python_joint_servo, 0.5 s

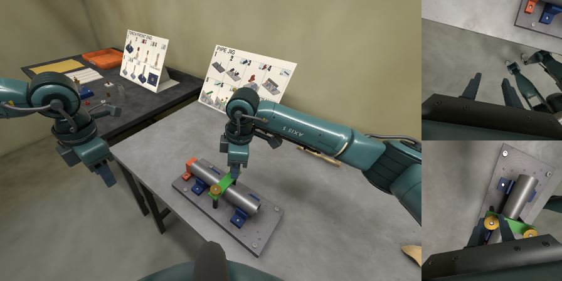R joints 70 24 -72 97 -107 101 165, 452 -69 926, 0 0 -100, -99 12 0, 29. L joints 119 59 -121 120 -80 79 16, 387 254 984, 0 0 -100, -65 -76 0, 46. Torso joints 399. Base. Head 0 41. Camera 114 0 1334, 75 0 -66, 0 -100 0
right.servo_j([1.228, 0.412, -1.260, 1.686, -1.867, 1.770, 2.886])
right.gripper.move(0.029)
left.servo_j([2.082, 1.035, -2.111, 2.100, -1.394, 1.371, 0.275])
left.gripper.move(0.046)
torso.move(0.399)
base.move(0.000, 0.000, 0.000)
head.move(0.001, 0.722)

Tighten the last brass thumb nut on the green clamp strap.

right.servo_j([1.230, 0.410, -1.258, 1.684, -1.865, 1.774, 2.891])
right.gripper.move(0.044)
left.servo_j([2.082, 1.034, -2.112, 2.100, -1.395, 1.370, 0.276])
